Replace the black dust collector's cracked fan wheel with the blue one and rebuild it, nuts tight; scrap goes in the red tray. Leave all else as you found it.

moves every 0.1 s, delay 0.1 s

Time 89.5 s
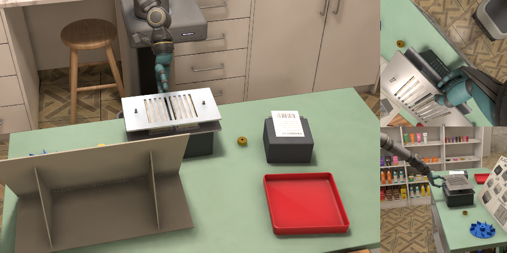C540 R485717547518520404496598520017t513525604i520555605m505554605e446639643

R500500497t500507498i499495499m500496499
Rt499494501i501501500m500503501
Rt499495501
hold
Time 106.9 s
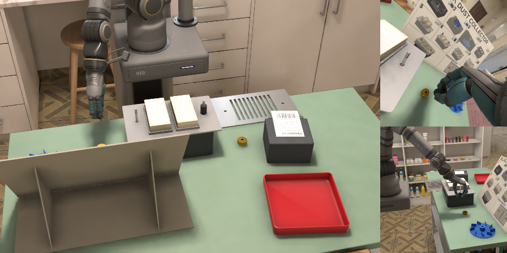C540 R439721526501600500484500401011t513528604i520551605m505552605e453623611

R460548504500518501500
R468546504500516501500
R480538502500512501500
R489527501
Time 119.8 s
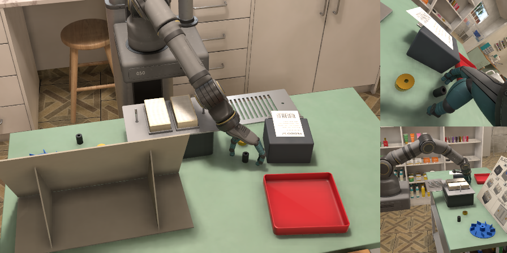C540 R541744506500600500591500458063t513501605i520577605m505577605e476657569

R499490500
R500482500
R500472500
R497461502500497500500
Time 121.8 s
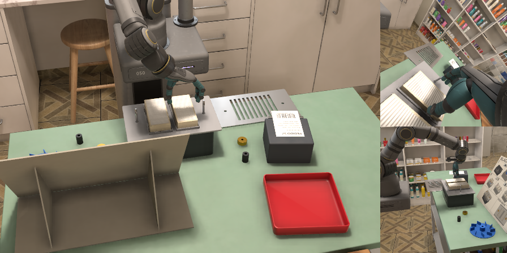C540 R498710528500600499598500518063t513501605i520577605m505577605e450635589

hold
hold
R499500500
hold
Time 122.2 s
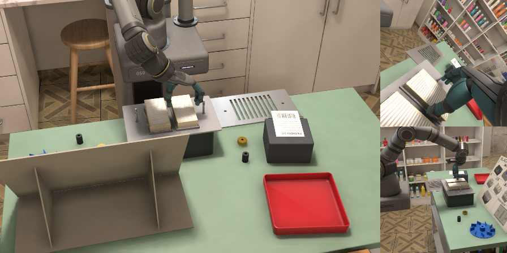C540 R498713528500600500598500519063t513501605i520577605m505577605e450636588

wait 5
R500509500
R500517500
R500521500
R500518500
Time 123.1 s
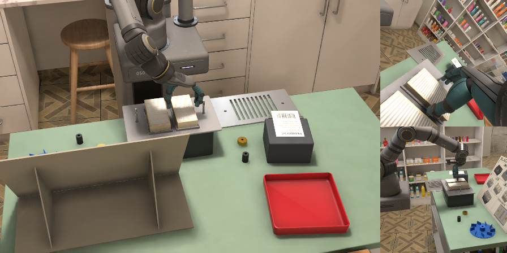C540 R498715528500600500598500519063t513501605i520577605m505577605e449636588

R500512500
R500507500
hold
hold
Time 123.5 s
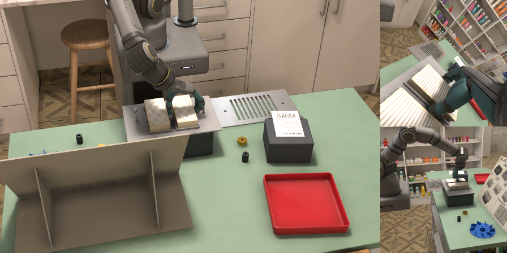C540 R498719528500600500598500519063t513502605i520577605m505577605e449638586

hold
Rt500502500i500496501m500497500
Rt500504500i500493501m500495500
Ri500494500m500495500
Rt500504500m500495500
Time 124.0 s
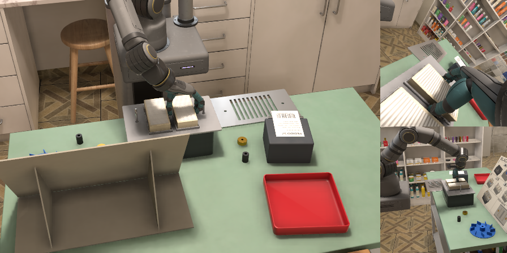C540 R498720528500600500598500519059t513503605i520574606m505575605e449638586

Rt500504500i500502500m500495500
Rt500501500m500499500
Rt500504500i500496500m500498500
Rt500509500i500493500m500495499
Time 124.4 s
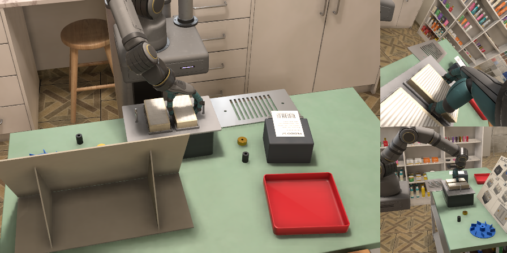C540 R498720528500600500598500519055t513506605i520574605m505572605e449638586

Rt501514500i500491500m500493499
Rt501513499m500493499
Rt501514499i499492500m500492499
Ri499492499
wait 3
R500496500
R500490500
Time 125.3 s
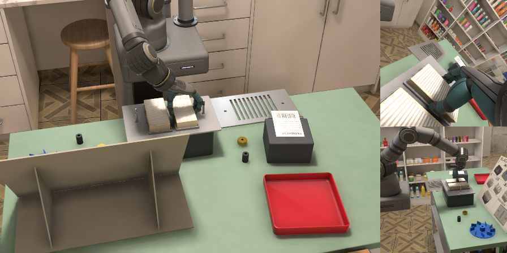C540 R498720528500600500598500519051t513507605i520571605m505571605e449638586

R500483500
R501475500
R510465505
R521457511
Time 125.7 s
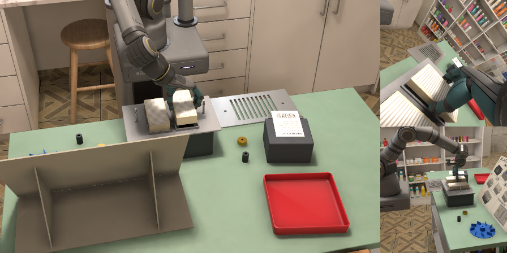C540 R498714528500600500598500519051t513507605i520571605m505571605e449637587

R537463520
R550475527
R559491532
R563502534
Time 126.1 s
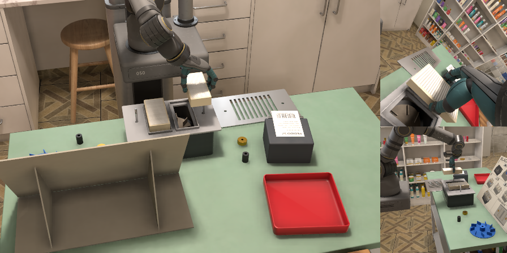C540 R510704534500600499598500518051t513507605i520571605m505571605e454631593

R563511534
R562516534
R561521533500499499500
R560524533
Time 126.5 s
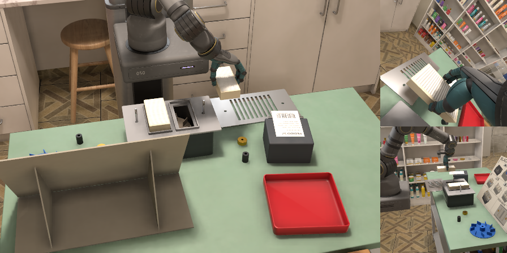C540 R530707545499600500598501518051t513507605i520570605m505571605e461629594

R560527533
R559529532
R558532531
R557534531
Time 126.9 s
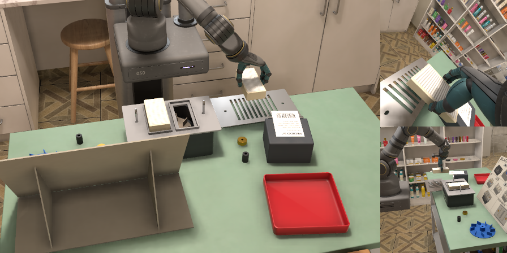C540 R550716555500600500598500519051t513507605i520570605m505571605e468632590

R555538530
R552541529
R544544524499499500500
R535545519
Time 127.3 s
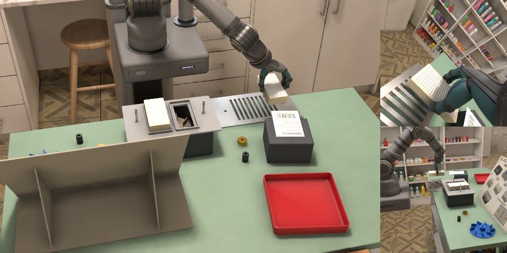C540 R567728564500600500598500520051t513507605i520570605m505571605e480638584

R522538512
R511528506
R503518502
R500510500
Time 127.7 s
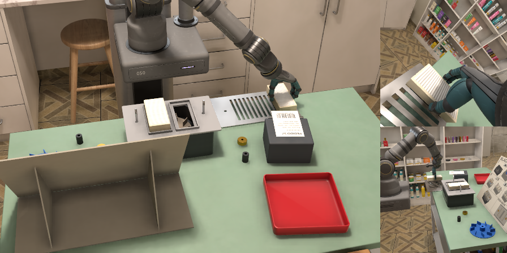C540 R575739568499600500598501520051t513507605i520570605m505571605e490645580

R499506499
hold
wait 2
R499499499t500507500i500497500m500497500
R499498499t499500500i500499500m500499500
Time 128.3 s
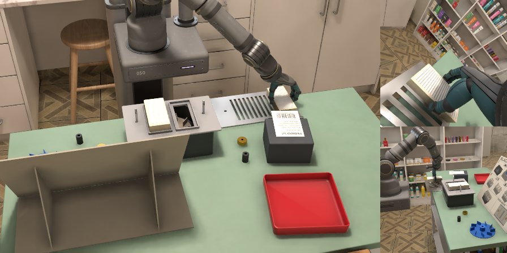C540 R575741568500600499598501520051t513507605i520571605m505571605e491647579

R499493500t500499500i500501500m500501500
R499488500t500499500i500502500m500502500
R500480500t500499500i500503500m500503500
R498473499t500498500i500503500m500503500
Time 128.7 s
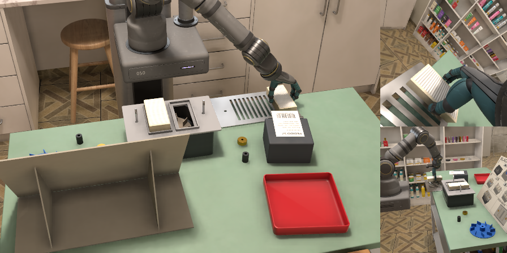C540 R575739568500600499598501520055t513505605i520572605m505572605e490646580

R487465494t500496500i500505500m500505500
R473460488t500497500
R458461480
R448465475501501500500
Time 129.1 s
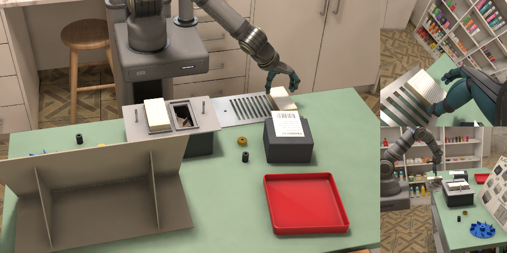C540 R570729566500600499598500520063t513502605i520577605m505577605e486640583

R441470472
R438474471
R436477471
R436479471
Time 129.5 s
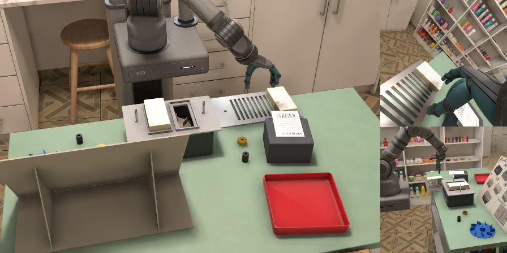C540 R555720559500600499598500519064t513501605i520578605m505578605e472634587

R435481470
R435483470
R435484469
R434485469
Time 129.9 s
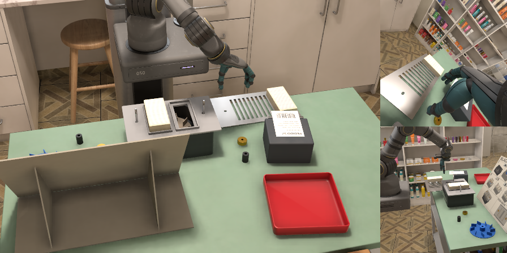C540 R532713548500600500598500519064t513501605i520578605m505578605e461630592

R434486469
R434487469
R434489469
R434491469
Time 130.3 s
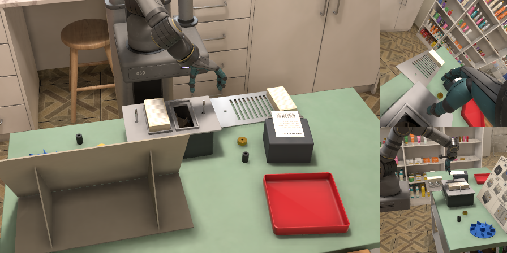C540 R511708539500600500598500519064t513501605i520578605m505578605e454630594

R434494469500501500500
R435497470
R441503473
R451509477
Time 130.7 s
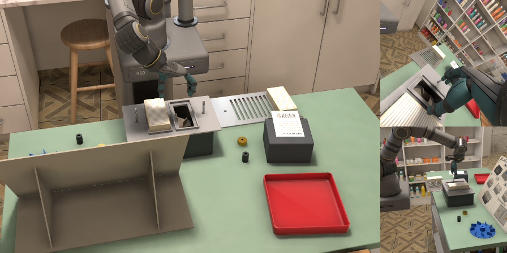C540 R491707529501600500598499519064t513501605i520578605m505578605e448633593

R467514485
R482516492
R494513497
R498509499
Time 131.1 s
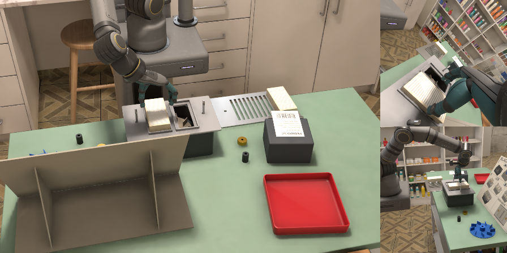C540 R480711525501600500598499519064t513501605i520578605m505578605e443638590

R500505499
hold
hold
R500500500
